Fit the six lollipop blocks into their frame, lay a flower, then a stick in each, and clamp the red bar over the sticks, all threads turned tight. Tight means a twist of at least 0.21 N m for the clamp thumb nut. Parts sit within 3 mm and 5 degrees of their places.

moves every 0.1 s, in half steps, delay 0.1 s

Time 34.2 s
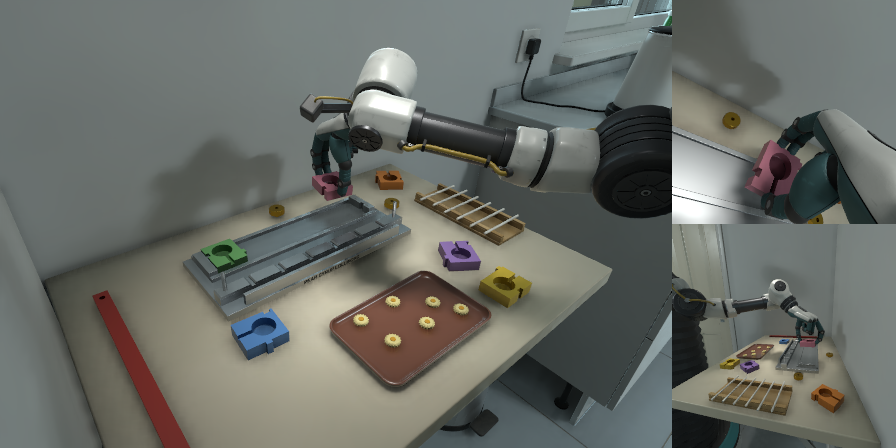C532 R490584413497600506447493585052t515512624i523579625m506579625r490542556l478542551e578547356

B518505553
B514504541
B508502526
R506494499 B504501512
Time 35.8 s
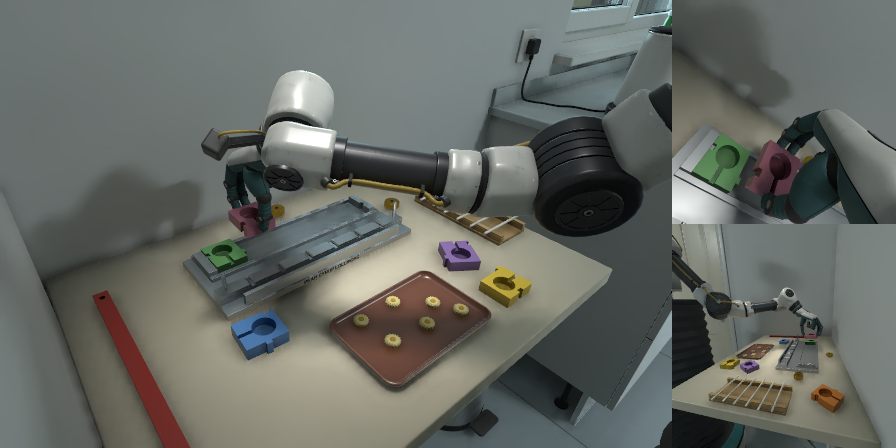C532 R470590395495600506437493577052t515512624i523578625m506579625r490542556l478542551e565549350

R504522499
hold
hold
R502494498
hold
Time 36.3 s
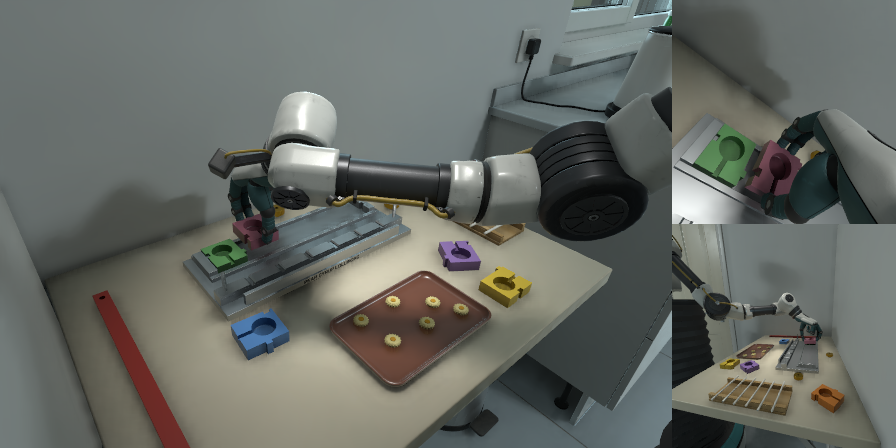C532 R470593395495600506437493577052t515512624i523578625m506579625r490542556l478542551e565549349

hold
hold
R502494498
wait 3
R502506500500502502500
R502518498503502504500
R502524498
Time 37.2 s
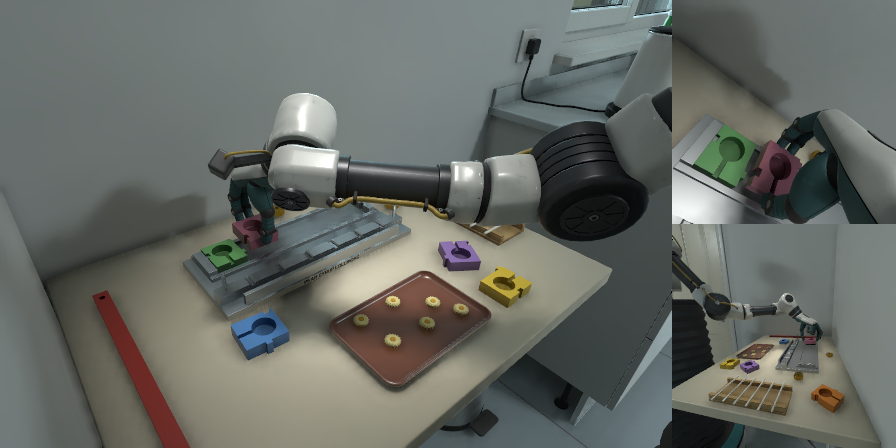C532 R469595395494600506438491578052t515512624i523578625m506579625r490542556l478542551e565549349

R504518497
R505508497
R505502495
R503500495495500497500
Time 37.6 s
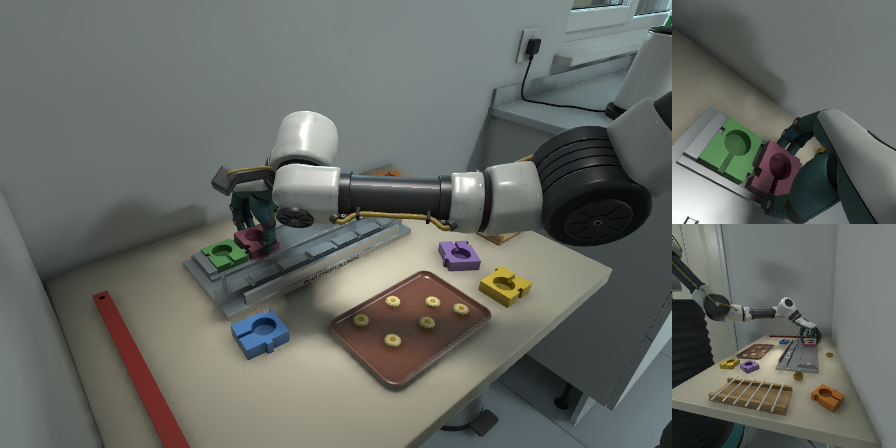C532 R470598395494600507438491578052t515512624i523578625m506579625r490542556l478542551e566550348

R500502498493500493500
R498502500490500492500
R496500499493500493500
R496496499
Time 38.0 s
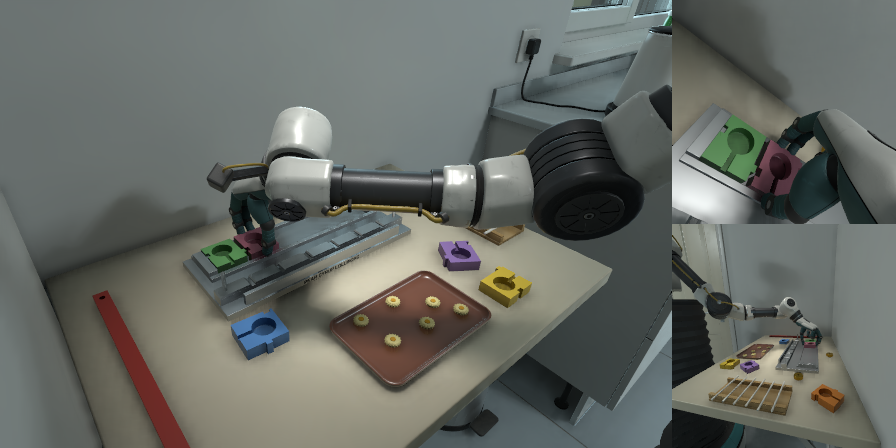C532 R469599394499600501438498578052t515512624i523578625m506579625r490542556l478542551e562548348

R497496496
R499496496
R499496494
hold
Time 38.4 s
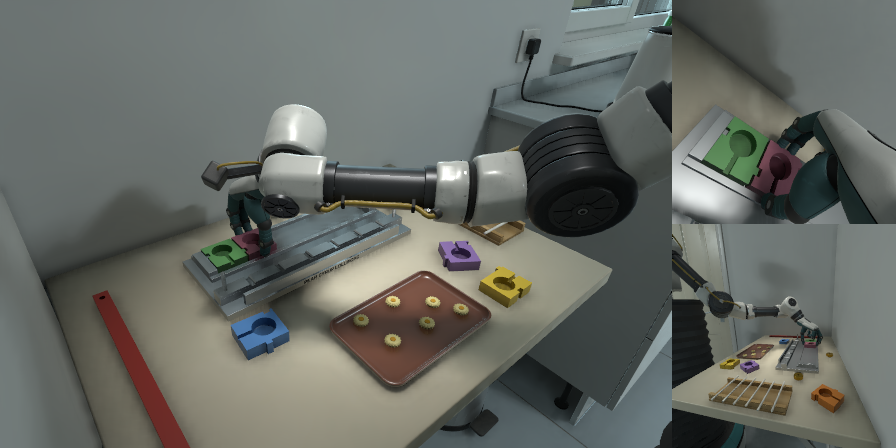C532 R469599394499600501438499578052t515512624i523578625m506579625r490542556l478542551e561547348

hold
R502496498
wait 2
Rt501512499i500494499m500494499
R502494498t500499500i500499500m500499500
R502492498t500498500i500502500m500502500
R502486498t500497500i500504500m500504500
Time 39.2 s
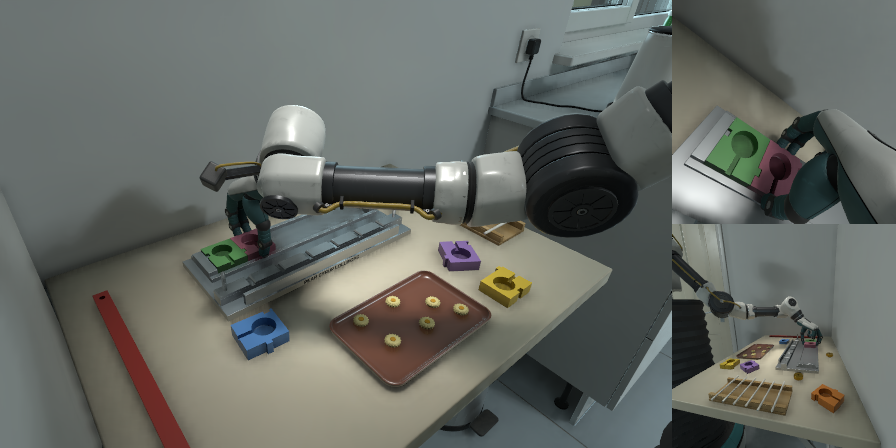C532 R468599394499600501438499578055t515509624i524579625m506579625r490542556l478542551e561547348

R502474498t500495500i500509500m500508500r500499502l500499501
R504460497i500507500m500507500r500497503l500499504
R504444491t500498500m500504500r500499506l500499503
R506436478t500501500l501499505
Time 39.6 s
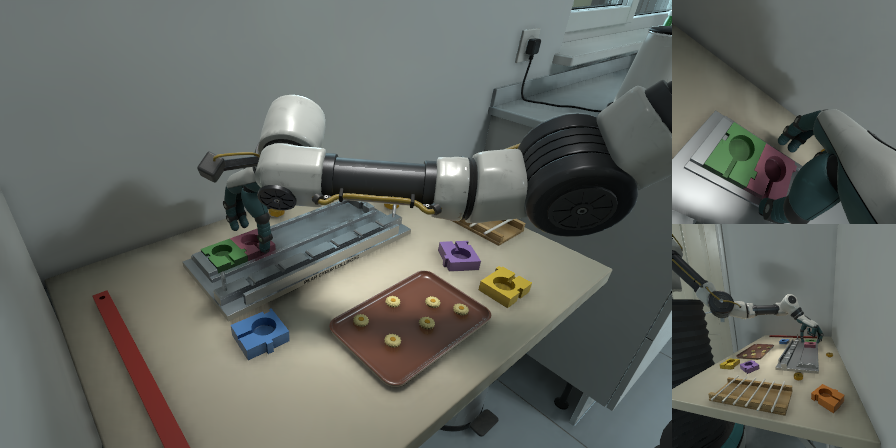C532 R468594393499600501438499578067t515505624i524587625m506587625r490540559l478541554e562547349

R510444447500502500500r500499503l500500503
R515462413500504498500r500500502l500500503
R518480388500506498500r500500502
R520492376500506498500r500500502
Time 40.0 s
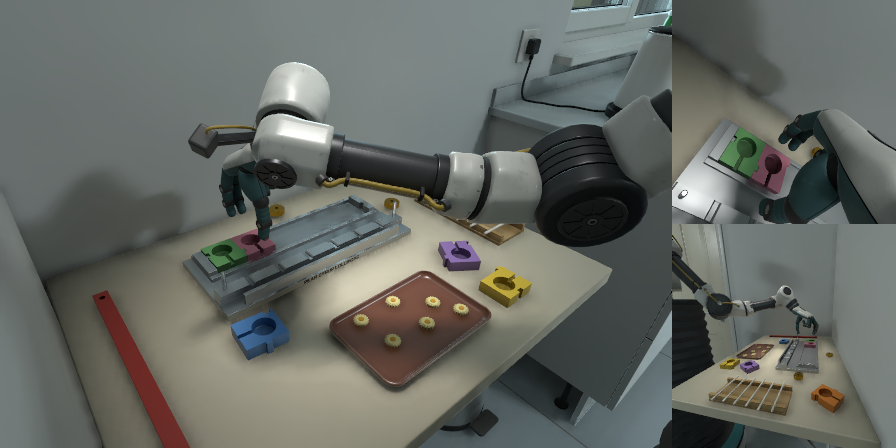C532 R470584381499600501439499579066t515506624i524588625m506587625r490540563l478540558e564551341

R522502375498506500500r500500502l501500501
R521510382498506500500
R518524396500506498500l500499501
R515540413500504498500l500499501
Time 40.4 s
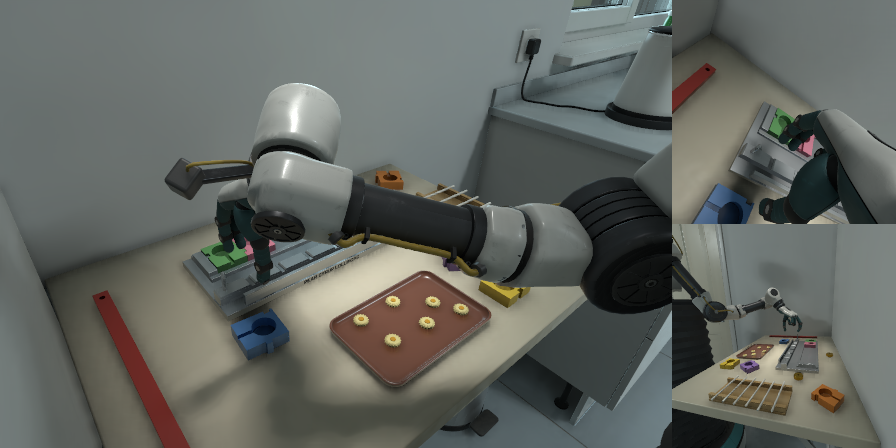C532 R474585356499600500443499582066t515506624i524588625m506587625r490540565l479540559e567556323

R509554445r500500501
R505556475
R503536493
hold
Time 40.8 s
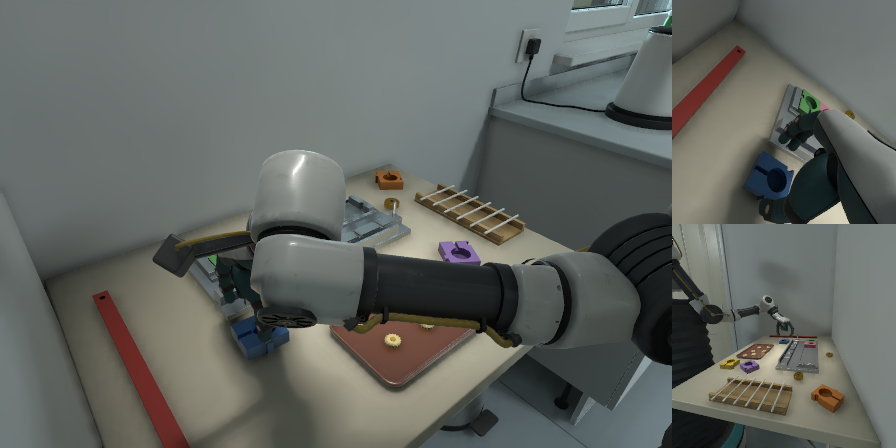C532 R476596347500600500444500583066t515506624i524588625m506587625r490540566l479539560e570557317

hold
hold
R502516500t500505500i500495500m500495500
R504532501
